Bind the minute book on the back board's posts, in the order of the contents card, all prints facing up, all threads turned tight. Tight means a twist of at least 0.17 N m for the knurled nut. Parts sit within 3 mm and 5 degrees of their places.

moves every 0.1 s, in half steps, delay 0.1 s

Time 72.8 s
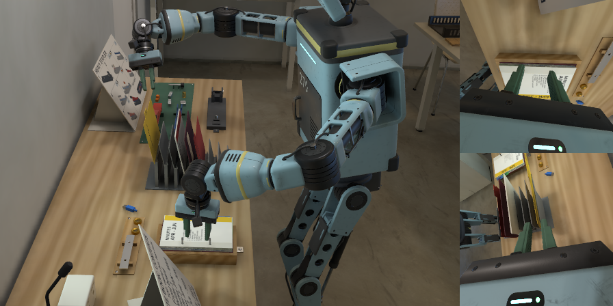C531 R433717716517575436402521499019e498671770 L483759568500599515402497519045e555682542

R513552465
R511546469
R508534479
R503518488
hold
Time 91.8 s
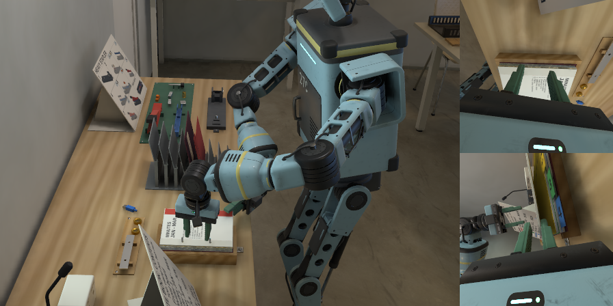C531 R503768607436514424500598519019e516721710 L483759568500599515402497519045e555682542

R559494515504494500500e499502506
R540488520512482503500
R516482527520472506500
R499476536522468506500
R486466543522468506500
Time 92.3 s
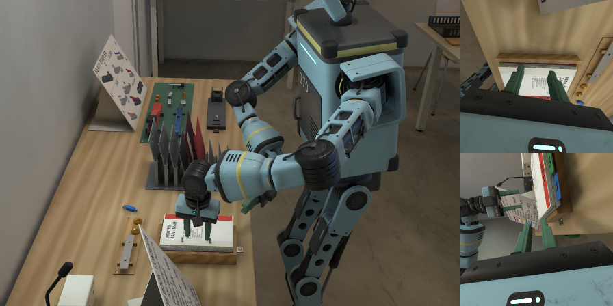C531 R516766612445520419495596527019e512718715 L483759568500599515402497519045e555682542

R475458552522470506500e433402554
R467454561522470506500e438392565
R458450567522468506500e452400586
R454448572519468508500
R453446578519468508500
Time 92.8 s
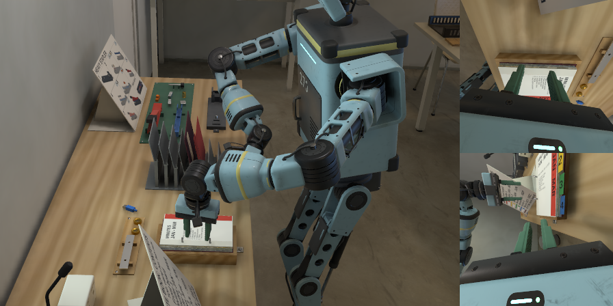C531 R509754627469535412480588542019e496694732 L483759568500599515402497519045e555682542

R455448580519468510500
R455450582519468512500
R454454584519468514500
R456454589519470516500
R458458593517472518500
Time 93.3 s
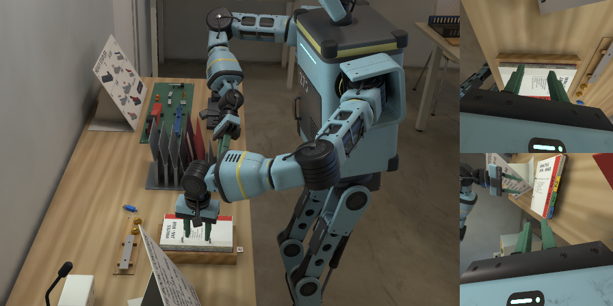C531 R497740649491548413458577548019e494667757 L483759568500599515402497519045e555682542

R460460595516472520500
R459464597514472521500
R459464599514472523500e554508595
R459470601514472523500e555516587
R461474601512472523500e552514571
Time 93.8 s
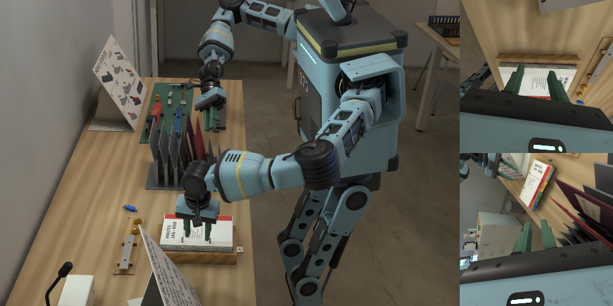C531 R487729675502560420432560543019e506660783 L483759568500599515402497519045e555682542

R465478599510470521500e547512558
R466478595508470521500e542508546
R468486592508470521500
R472488586506470521500
R477496576506470521500
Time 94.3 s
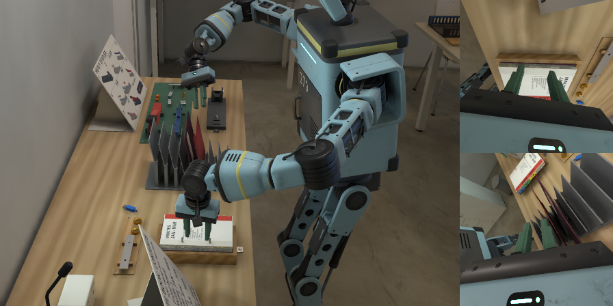C531 R477723701510568427412540525019e518663798 L483759568500599515402497519045e555682542

R480504567506470521500
R485512553506472519500
R491520537507476515500
R498532520505484510500
R506542503502492504500
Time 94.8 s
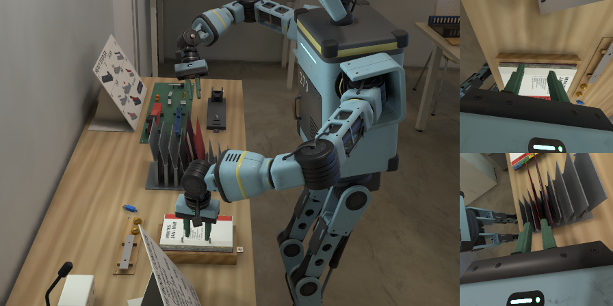C531 R473724717515573434403524504019e521665801 L483759568500599515402497519045e555682542

R507538495e492506495
R502518496
hold
hold
hold
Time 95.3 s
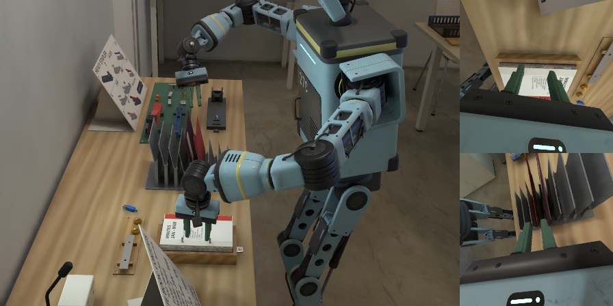C531 R474732718517575436402521499019e520667800 L483759568500599515402497519045e555682542

R503522486
R508542473
R511552467
R511550467
R508540473
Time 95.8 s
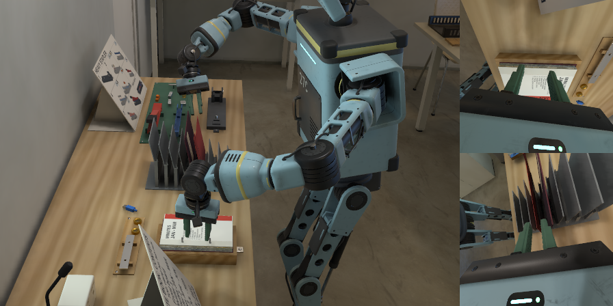C531 R475739713517575436402521499019e517669798 L483759568500599515402497519045e555682542

R506526482
R503512494
hold
R500500500
R500500500500500500482
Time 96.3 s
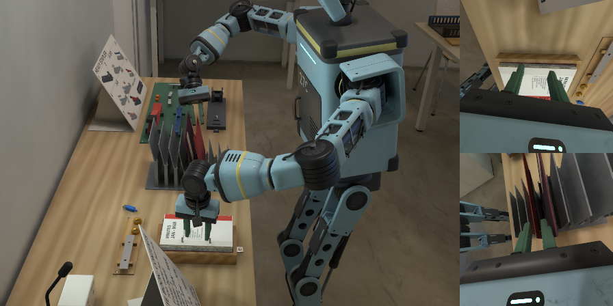C531 R477746709517575436402521499019e515672795 L483759568500599515402497519045e555682542

hold
hold
hold
R500496500
R496480498
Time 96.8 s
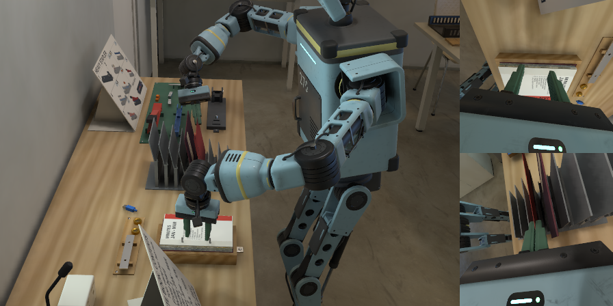C531 R477746709517575436402521499000e515672795 L483759568500599515402497519045e555682542

R495458493
R494438477e495468493
R493428461e487462485
R496432453500502498500
R500444452499506494500
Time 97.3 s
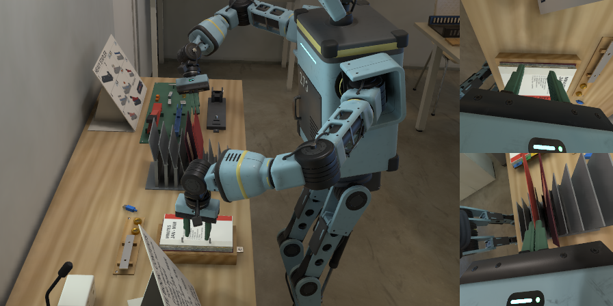C531 R475731703516575436402521499000e514666794 L483759568500599515402497519045e555682542

R504452450497510492500
R506460450495514492500
R510468451495516488500
R511474449493516485500
R511482447493518483500
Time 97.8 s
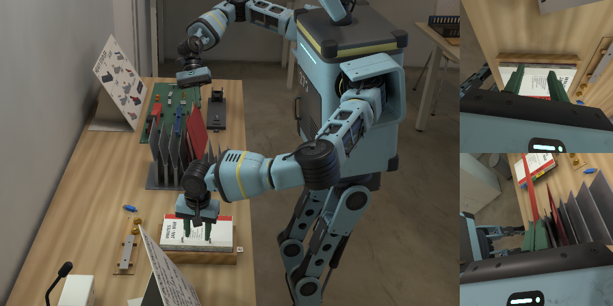C531 R477721691516572432405529509000e510661789 L483759568500599515402497519045e555682542

R513490447492520481500e486490479
R515494447490522481500e486494479
R517500447490524479500
R519506447490524477500
R517508447488526475500
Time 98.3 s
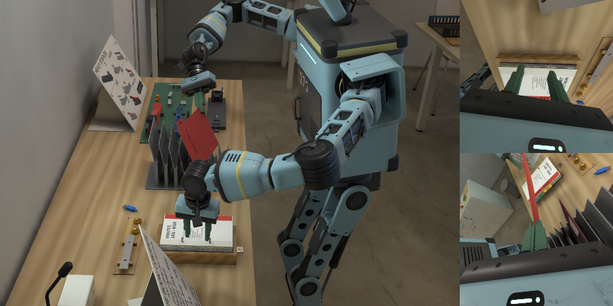C531 R480718676513564424415546524000e506659783 L483759568500599515402497519045e555682542

R519512445488526475500
R521518444488526475500
R521522444486526477500
R523526444486524477500
R525530442486524477500
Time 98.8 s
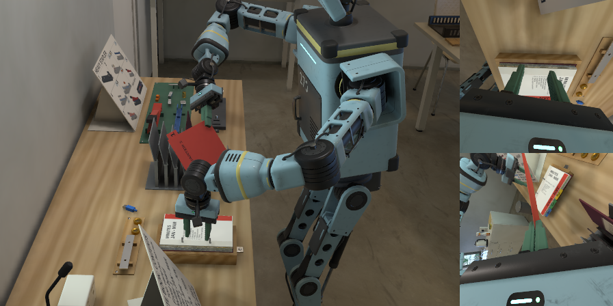C531 R486723659506551414438570537000e501663775 L483759568500599515402497519045e555682542

R523532440486526477500
R526538438486526477500
R527542438484526479500
R528548436484528480500
R528552434483528482500
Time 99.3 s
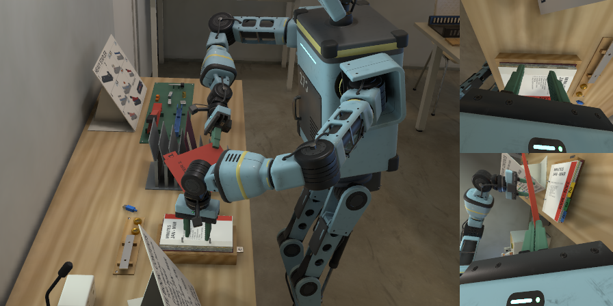C531 R492732644496540408462584538000e496676763 L483759568500599515402497519045e555682542

R528554432483530484500
R526556432485530485500
R522554436485532487500
R519550443483532488500
R516546451483532492500e547596444
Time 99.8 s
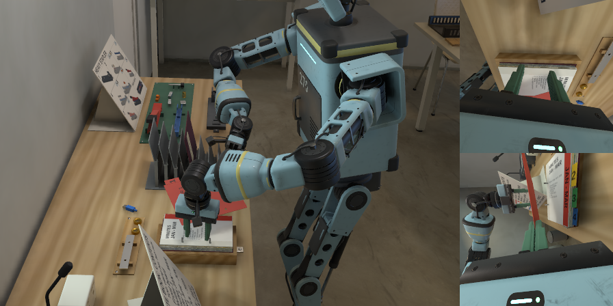C531 R499747625475528407486594532000e499701745 L483759568500599515402497519045e555682542

R512540457482534494500e551586442
R509534463482534496500
R507530468484534501500
R500524474484534503500
R496520478486530503500
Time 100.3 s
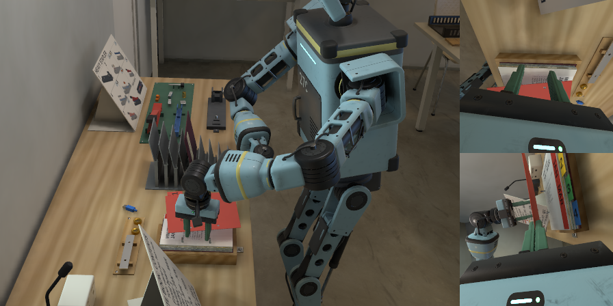C531 R503759613445514417499598517000e514725731 L483759568500599515402497519045e555682542

R492520479492518501500
R490516479
R493510487
hold
R500502500
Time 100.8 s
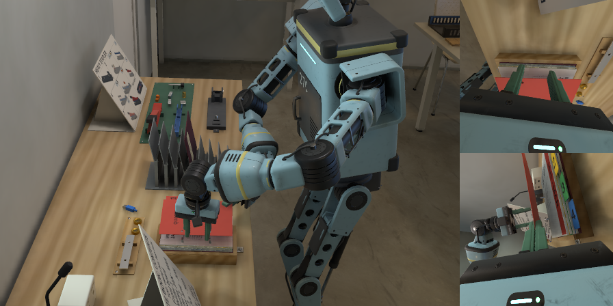C531 R501763608436509424500599512000e522731722 L483759568500599515402497519045e555682542

hold
hold
R501506494
R501514490
R503514492
R500512496
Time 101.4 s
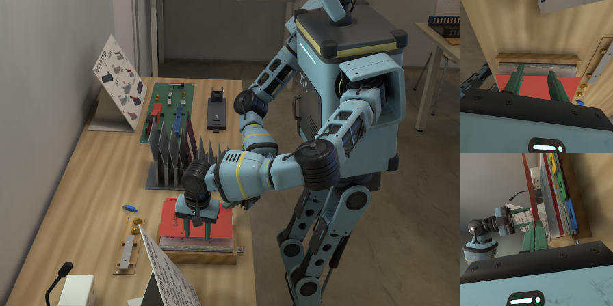C531 R501764607436509423500599512000e523732720 L483759568500599515402497519045e555682542

R500512498
R500514500
R500512500508500499500
R500506498514500499500
hold
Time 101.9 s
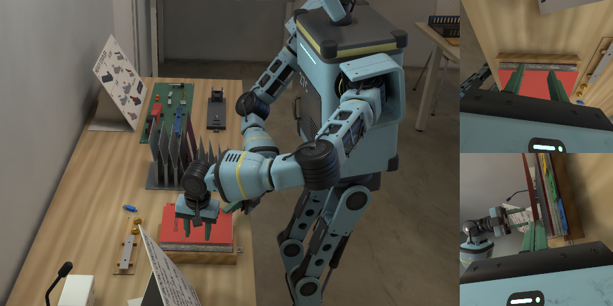C531 R501768607436510424500599513000e525733719 L483759568500599515402497519045e555682542

R500502500
hold
hold
R502500500502500500518
hold
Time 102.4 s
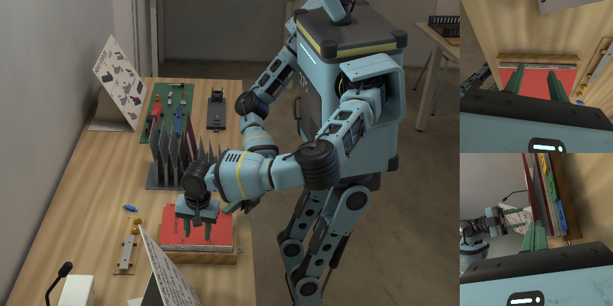C531 R501768607436514424500598518000e524732719 L483759568500599515402497519045e555682542

hold
hold
R502500500e496494498
R516498501
R534498505
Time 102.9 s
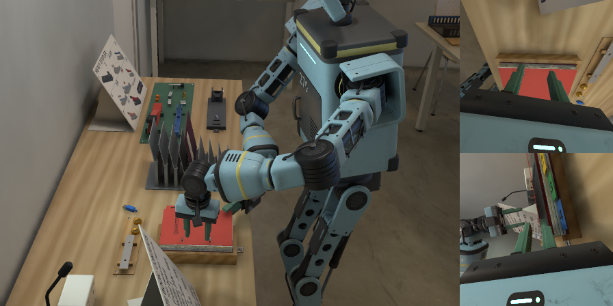C531 R501768607436515424500598519018e524732719 L483759568500599515402497519045e555682542

R555500509
R563496514500498502500
R551486516505488508500
R528478521511476515500e461476535
R501466530513470517500e436456545
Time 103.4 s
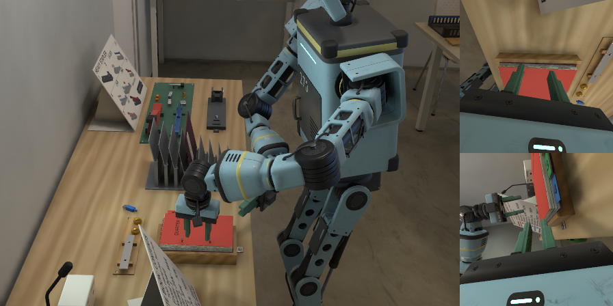C531 R515767609439515422497598521018e526734722 L483759568500599515402497519045e555682542

R485454537513470517500e427442556
R470444546515470517500
R459434553514470519500
R453430558514470519500
R449432560517470518500e439384575
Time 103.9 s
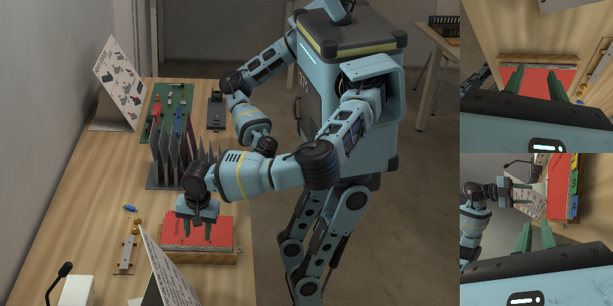C531 R510753621460517410474592529018e507717738 L483759568500599515402497519045e555682542

R446434562517470518500e452380572
R446434562516470520500
R446440564516470520500
R446440566518472520500
R448444568518474520500
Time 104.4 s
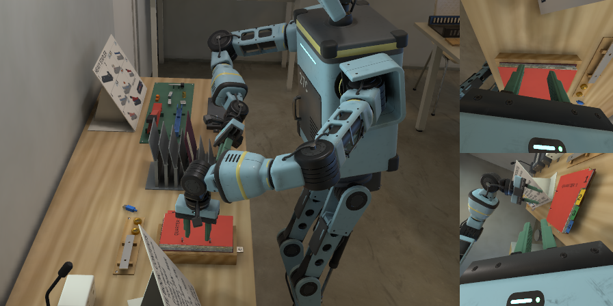C531 R498737636480525405452582532018e497688758 L483759568500599515402497519045e555682542

R452446570518474520500
R452452572518474520500
R453456576520474520500
R455464580520476520500
R459466583518474522500
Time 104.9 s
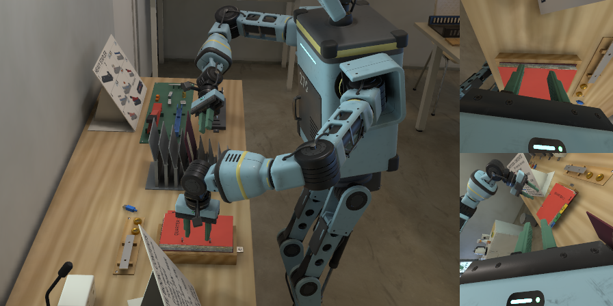C531 R483721658498541409429563530018e502672777 L483759568500599515402497519045e555682542

R460472587518474522500
R462478589518474520500
R466486593518474520500
R467494600518474520500
R469502604518474520500
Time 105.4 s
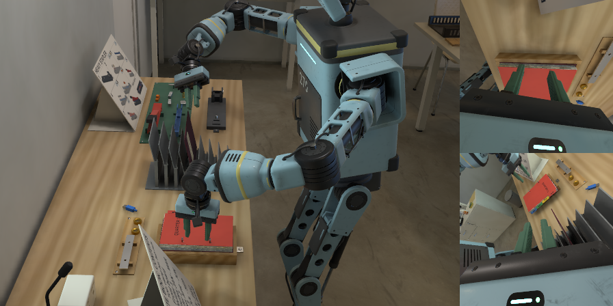C531 R473714679509556417413545521018e510669790 L483759568500599515402497519045e555682542

R471510606519474518500e520490524
R475520604517476518500e520492522
R479528599515480515500e520500520
R487534581513482513500e515504513
R493542558511486509500
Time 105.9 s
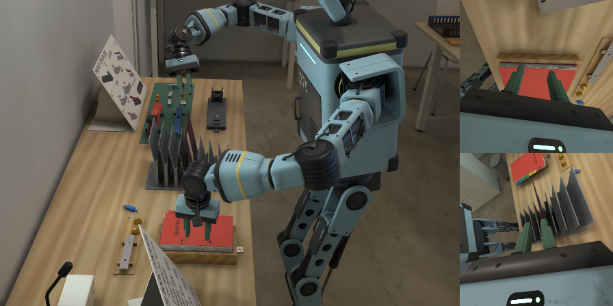C531 R465717711515571431403525504018e516668797 L483759568500599515402497519045e555682542

R502548524
R506546501
R507530495
hold
hold
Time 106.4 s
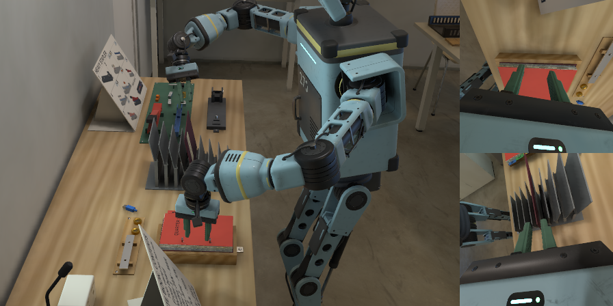C531 R465728718517575436402521499018e517671797 L483759568500599515402497519045e555682542

hold
R505520486
R510540473
R511550465
R511550465
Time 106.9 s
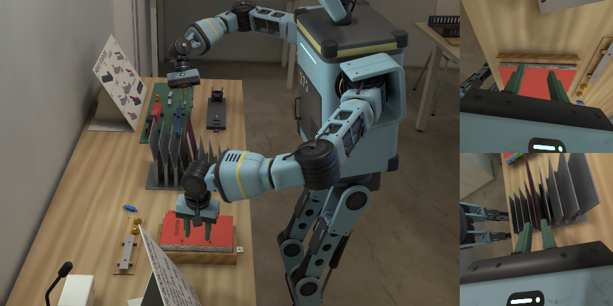C531 R467734714517575436402521499018e516673796 L483759568500599515402497519045e555682542

R510540473
R508524483
R503510492
hold
hold
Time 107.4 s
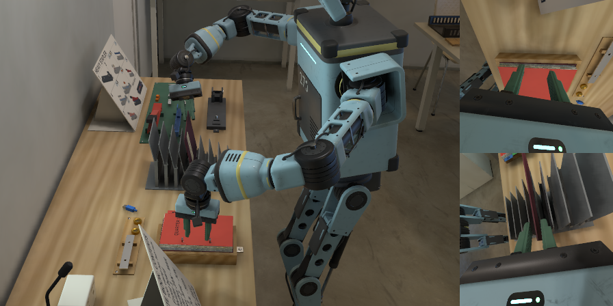C531 R469741709517575436402521499018e514677793 L483759568500599515402497519045e555682542

R500500500500498500482
hold
hold
hold
R498496500
R496478498e498484502
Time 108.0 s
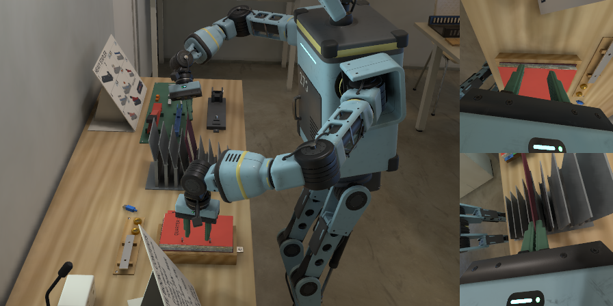C531 R469741709517575436402521499002e513677793 L483759568500599515402497519045e555682542

R495458493e498476502
R494438477e494472495
R493426461
R496436451498504498500
R501452448496508496500
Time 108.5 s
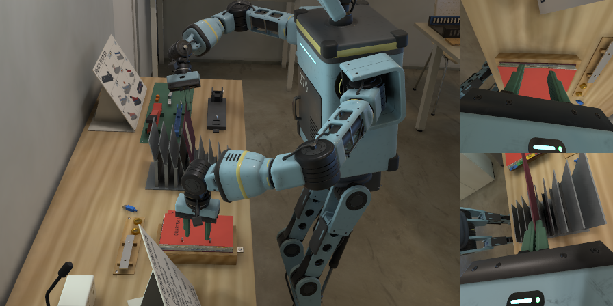C531 R467731705517575436402521499002e511671791 L483759568500599515402497519045e555682542

R505466444492510495500
R507476444493512493500
R511488441491514491500
R513496439489516489500
R516506437489518487500e486504479
